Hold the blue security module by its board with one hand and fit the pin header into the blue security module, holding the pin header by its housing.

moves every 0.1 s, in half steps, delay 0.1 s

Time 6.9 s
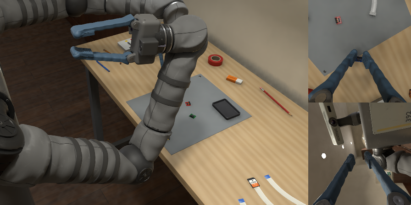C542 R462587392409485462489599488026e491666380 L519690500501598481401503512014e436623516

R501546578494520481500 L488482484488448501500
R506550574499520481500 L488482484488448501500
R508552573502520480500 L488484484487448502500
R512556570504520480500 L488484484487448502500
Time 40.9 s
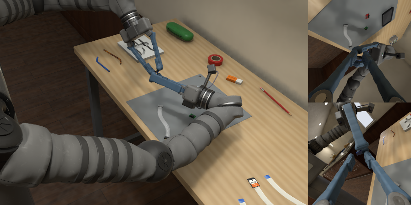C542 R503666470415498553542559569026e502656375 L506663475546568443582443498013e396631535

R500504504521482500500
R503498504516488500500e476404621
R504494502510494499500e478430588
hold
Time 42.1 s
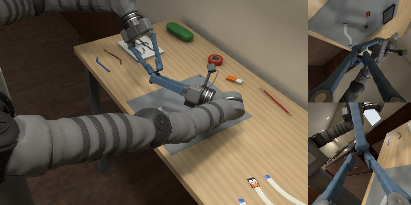C542 R503666470411494545536552578026e501644390 L506664474544565438582443498013e397632535

R499496490491510500500 L498502487470522497500
R499498490491508500496 L498502487471522498500
R499498493 L499500488479516498500
R499496497
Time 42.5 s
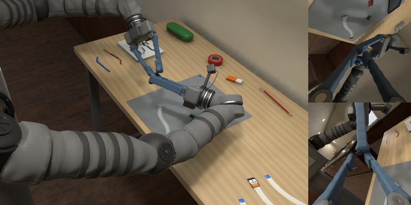C542 R503666468413497549540555573026e503652378 L506664472536554424581441497013e399637533

hold
L500500500
R500500500
hold
hold
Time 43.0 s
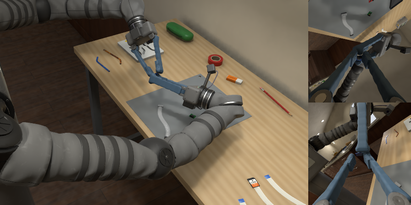C542 R503665468413497550540556573022e503654376 L505664472535551422581441497013e400638532

hold
hold
R499498502500500500497
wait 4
R502500501500500500489
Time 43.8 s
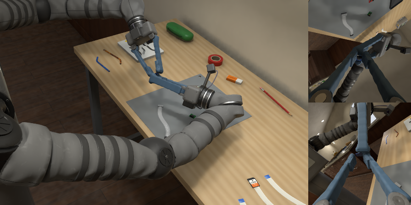C542 R503665468413497550540556573019e503654376 L505664472535552422581441497013e400638532

hold
hold
R500500500
hold
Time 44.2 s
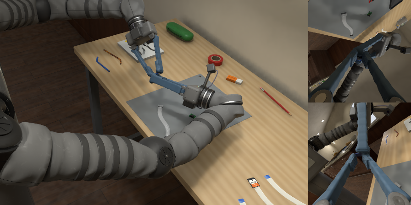C542 R503665469413497550540556573014e503654376 L506664472535551422581441497013e400638532

hold
hold
L500500500500500500516
hold
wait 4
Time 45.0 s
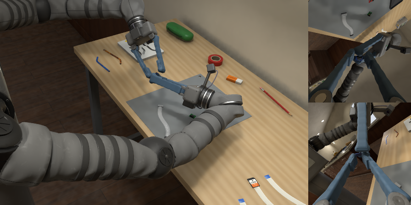C542 R503665469413497550540556573014e503654376 L505664472535551422581441497029e400638532

L496494507
L488482518
R506504485494502499500 L484480521507500504500
R517510459484504500500 L486488509520498509500
R529518434473508499500 L494506485533496515500
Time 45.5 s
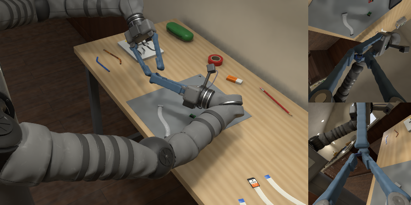C542 R503665468413498550540556572014e503654375 L504662474535552422581441497029e399637533

R536522417466510500500 L505520466540494519500
R537524411463510501500 L511532454543492521500
R538524409463512501500 L517536448546492520500
R539524407465512502500 L520538442548492521500
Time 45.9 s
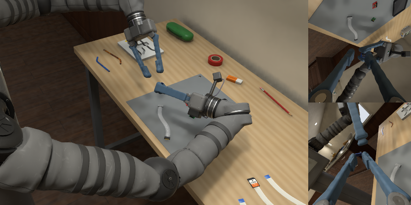C542 R507668457416506554543567560014e505658362 L504664470531568434586450489029e403631533

R539524407465514502500 L521536441549492519500
R539524407464514503500 L522536439547490518500
R538524409464514503500 L522536439547490518500
R538526409464514503500 L521536441547490518500
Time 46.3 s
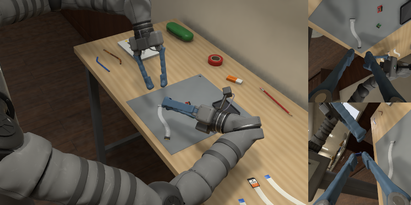C542 R513672443420516558547577543014e507659346 L507670461525585454591463482029e417624529

R540524410465516502500 L521536441547490518500
R539524407465516502500 L521536441547490518500
R539524407465518502500 L521536441547490518500
R539524407466518504500e493488424 L521538441548490517500
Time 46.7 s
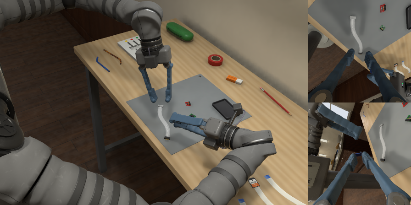C542 R519676429425526560548584524014e507657333 L510676452518596478595477479029e434617519

R540524408466520504500 L520542442548490517500
R540524410469520503500 L518556446546492516500
R540524408469522503500 L516576449544492515500
R533520422473518504500 L513574459535494512500
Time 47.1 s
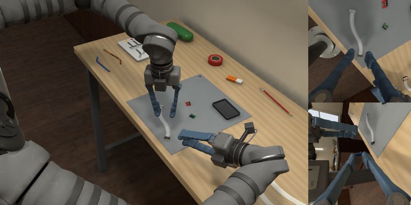C542 R525679415430536562548588503014e506655321 L513683443509600503598492480029e450610501

R520512450 L507552474523496508500
L504526488
hold
R501502498498500499500
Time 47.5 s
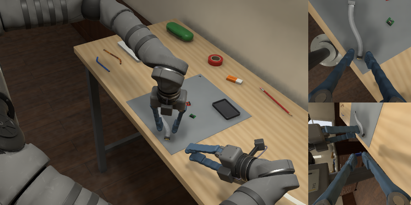C542 R529682405435542563546588489014e505653314 L515692438503598519598500482029e458611487

R501500498
hold
L501508498498500499496
R500500500 L504524497
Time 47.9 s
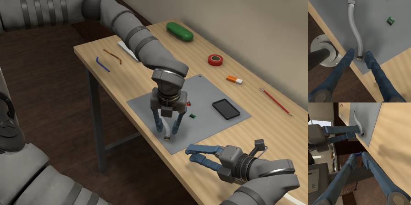C542 R529682405435542563546588488014e505653313 L515692437503598519598500482029e459611486

L504534497
L504536497
L503528499
L500520500
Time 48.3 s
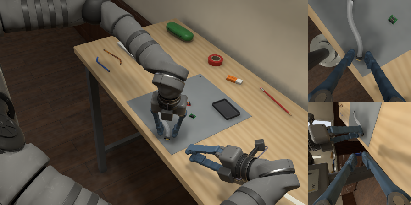C542 R530682405435543563546588488014e505653313 L515696437503598518598500483026e459614485

L500514500
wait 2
L500508500500500500490
L500508500500500500490
L500506500500500500490
hold
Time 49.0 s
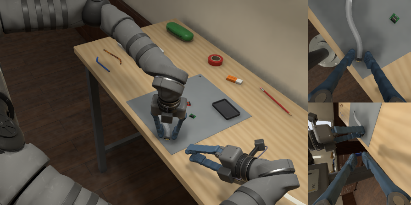C542 R529682405435542563546588489014e505653313 L516698437503598518598500483025e459616485

hold
L500506500502500501491
hold
hold
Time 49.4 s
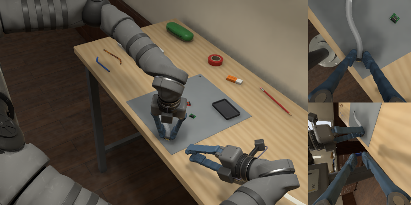C542 R529682405435542563546588489014e505653313 L516698437503598518598500483017e459616485

hold
L500506500500500500500
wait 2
R500506516 L514482496498494487500
R500510534 L528462490494488477500
R499516547497502501500 L542454486490482463500
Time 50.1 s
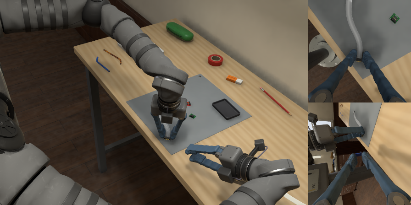C542 R530682405435542563546588489014e506653313 L516698437504598519599499483016e459616485

R498518554 L550460484486480458500
R498518554 L552474483485478456500
R498518554498502499500 L553480481484478455500
R498516554 L552480483482478454500
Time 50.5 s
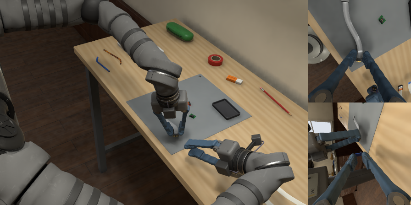C542 R529685413435543563546588487014e507654319 L523692435522597514598479494016e457616489

R497514551498502499500 L550476484480480457500
R497510539 L538480489485486469500
hold
hold
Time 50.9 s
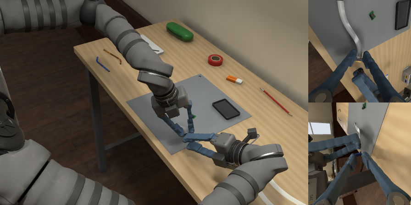C542 R529687420435543563546588486014e507656326 L530689432542591509590458507016e454620493

R501500503
L500500500499500497500
L500500500
hold
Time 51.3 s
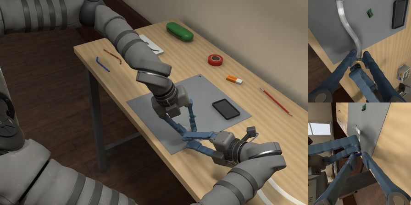C542 R529687422436544563546588486014e507656326 L532688432545589508589455509016e454621494

hold
L501500498
L501500494498500499500
L500500491496502498500
L501500489
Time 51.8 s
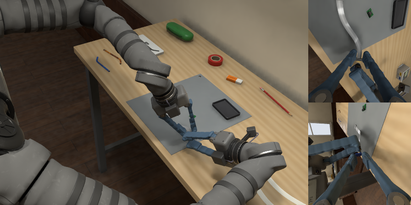C542 R529687422436544563546588486014e507656326 L532688431545589507588454509016e454621494

L501500494496502498500
hold
hold
hold
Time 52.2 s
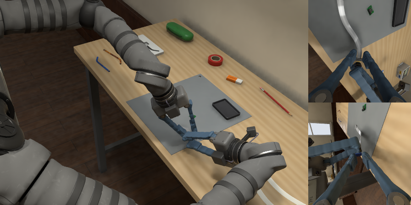C542 R529687422436544563546588486014e507656326 L532688430546589506588454509016e453622494

L500500496496500498500
L500498496494502499500
L500498496
L500500496
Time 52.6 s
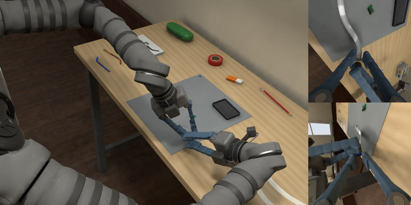C542 R529687422436544563546588486014e507656326 L532688430547588504588453510016e453623495

L501500494
L501500494
hold
hold
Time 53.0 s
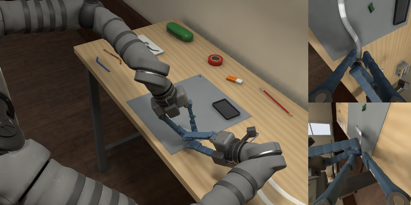C542 R529687422436544563546588486014e507656326 L532688429547588502588453510016e453623495

hold
hold
L500500500
L499500502500500500510
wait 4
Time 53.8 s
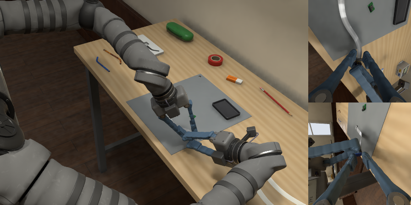C542 R529687422436544563546588486014e507656326 L532688429547588503588453510016e453623495

hold
L500500500498502499500
R500498500 L502500501487506500500
R499496502 L501498503474514497500
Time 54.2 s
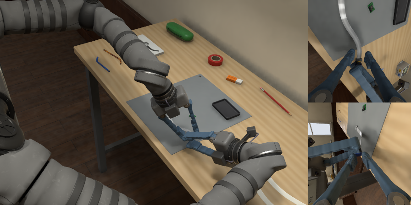C542 R529687422436544563546588486014e507656326 L532688429547588502588453510026e453623495

R500492504 L503498504463518496500
R500492504502500501500 L501498503459522496500
R500492504 L502496501457522495500
R498492504502498501500 L502496501457522495500
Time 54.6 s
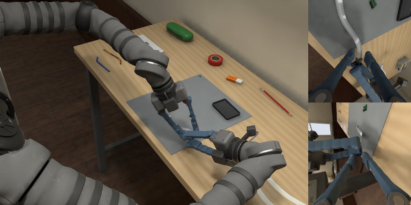C542 R529686422436544563546588486014e507656326 L532688429547587485588454510026e446630502

R498492504 L502496501457522495500
R498492504 L502496501457522495500
R500494504 L502494501455522494500
R500494504502500501500 L502494501455522494500
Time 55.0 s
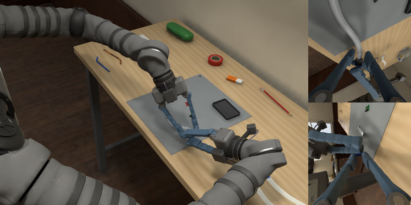C542 R529685423435543563546588487014e508655327 L532687429545580461589455509026e438639508

R500494504 L502494501455522494500
R498492504 L503494499457522495500
R499492502 L501494498457522495500
R498492504502498501500 L502494496457522495500
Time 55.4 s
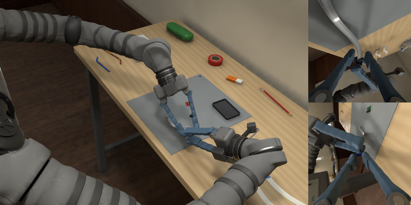C542 R529684423435542563545588488014e508655327 L532687429541567438589455509026e432647509

R501494503 L502494496455522494500
R500494504 L502494496458520493500
L501494498469514495500
L501496498481508497500
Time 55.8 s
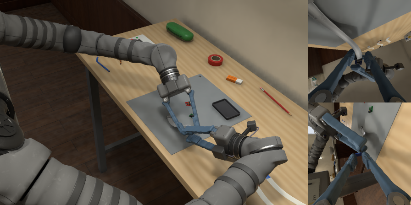C542 R529683424434541563545589489014e508655328 L533686429533550420589455509026e431654505

hold
L500500500498502499482
hold
L500500500500500500500
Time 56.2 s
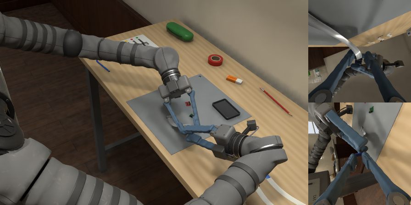C542 R529683424434541563545589489014e508655328 L533685429531543415589455510026e431656503

hold
hold
hold
hold
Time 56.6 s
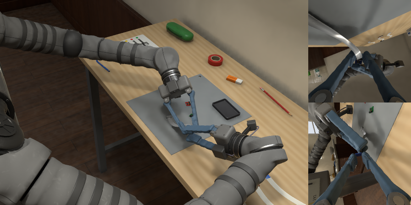C542 R529683424434541563545589489014e508655328 L533685429531543415589455510017e431656503

hold
R499500502 L499500497
R498500504 L500500496
R500500504 L499498493
R499500506
L500498491
hold
R499500506
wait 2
R498502508 L499498488
R497502510 L499498486
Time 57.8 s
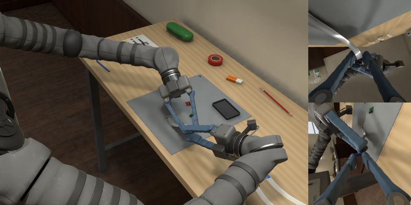C542 R529683424434542563545589488013e508655328 L533685429532543416589455510017e431656504

hold
hold
R497500510
hold
hold
R496502512 L498498483
R498502512 L499498481
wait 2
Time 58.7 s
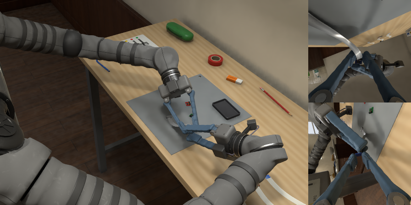C542 R529683424434542563545589488013e509655329 L533685429532543416589455510017e431656504

hold
R497500505 L498498487
R497500501 L498498492
R496500498 L498500495
R498500495 L498500499
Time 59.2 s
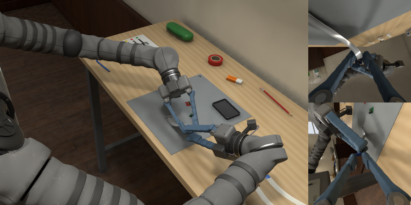C542 R529683424434542563545588488013e509655329 L533685429532543416589455510017e431656504

hold
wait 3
R501500498500500500512
hold
hold
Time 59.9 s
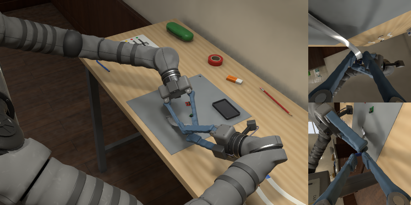C542 R528683424434541563545589489014e508655328 L533685428531543415589455509017e431656503

hold
hold
hold
R506494481
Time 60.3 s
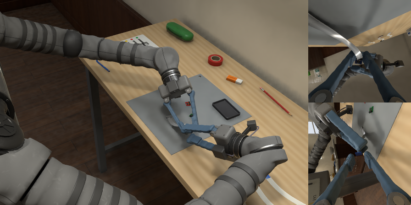C542 R529683424434541563545589489026e508655328 L533685429531543415589455510017e431656503

R520482447e501488469
R543472421e509472462 L503500506504504493500
R567462414 L510498515511512483500
R568466430 L518496526517520473500
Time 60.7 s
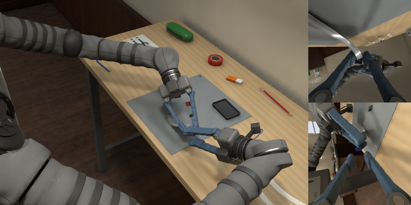C542 R531681418435542563545588489026e509653325 L533685429531543415588454509017e431656503

R549476456 L521494532521524466500
R525488479 L519492536523526462500
L519492537523528462500
L519492537523528462500
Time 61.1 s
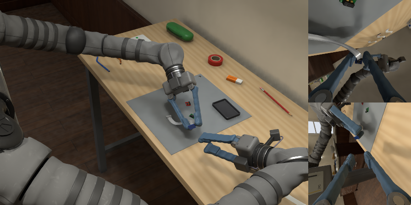C542 R539676409434541563545589489026e512647323 L535685433529546416580440495017e435652503

L518492535523528462500
L516494534523528462500
L513494534523530462500
L511494533522530464500
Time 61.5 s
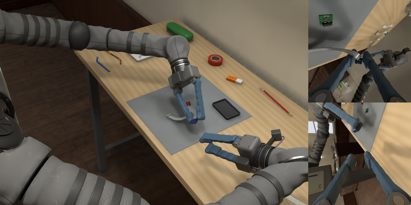C542 R540676409434541563545589489026e512647324 L538683438526551418564427475017e438647503

L509492534522530464500
L507492533522532464500
L507494533522532464500
L507492533519532465500
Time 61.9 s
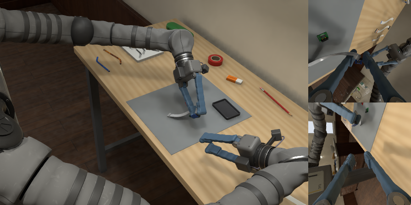C542 R540676409434542563545588489026e512646324 L540682444523555420543420458017e441642502

L505492532519534465500
L503492533519534465500
L501494532519534465500
L499494531518534467500
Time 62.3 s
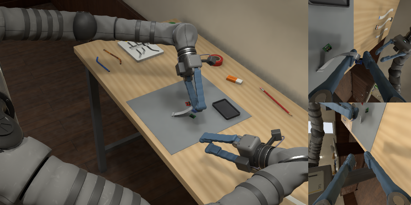C542 R540676409434542563545588489026e512646324 L541681449520559422518419444017e444637501

L496494532518534467500
L495494531518536467500
L493492530518536467500
L492492532518538467500
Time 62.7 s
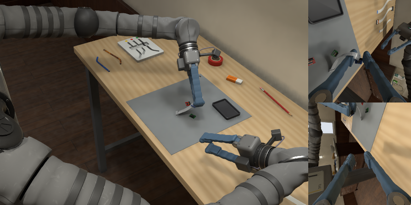C542 R540676409434542563545588489026e512646324 L540680454517563424492424435017e446634501

L490492531515538467500
L490492531515538467500
L487494529514538469500
L486494531515538467500
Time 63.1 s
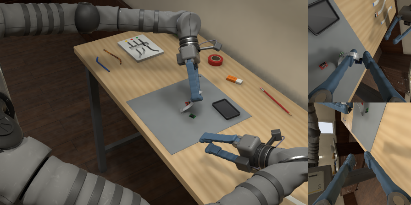C542 R540676409434541563545588489026e512647324 L539679459514567427466434433017e447630502

L483492532514540469500
L481492531514540469500
L481492531513540471500
L478492532513540468500
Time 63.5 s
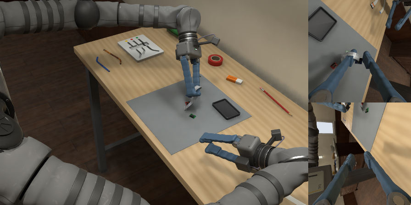C542 R540676409434541563545589489026e512647324 L536678463511570430442447438017e446627503

L477492531512540470500
L475494530512542470500
L474492531511542472500
L472492530511542472500
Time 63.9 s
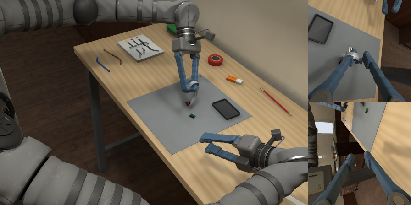C542 R540676409434541563545589489026e512647324 L533677468508573432422462450017e445625506

L472492530511542472500
L469494531511542472500
L467494532511544472500
L465492531510544473500
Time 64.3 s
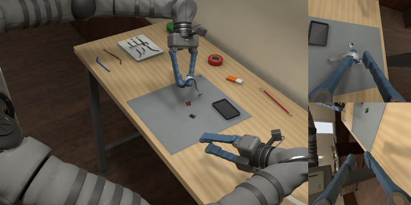C542 R540676409434541563545589489026e512647324 L529676473505576435408478467017e443622509

L464492533510544473500
L466496541508540477500
L470506556508536481500
L476528569505526487500
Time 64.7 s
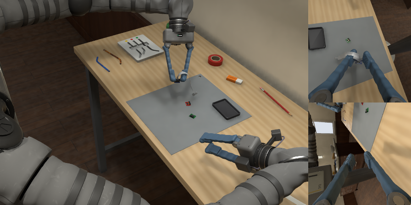C542 R540676409434541563545589489026e512647324 L524675478501579439401494489017e439620513

L485558574
L493584571
L498604563501502498500
L499600547
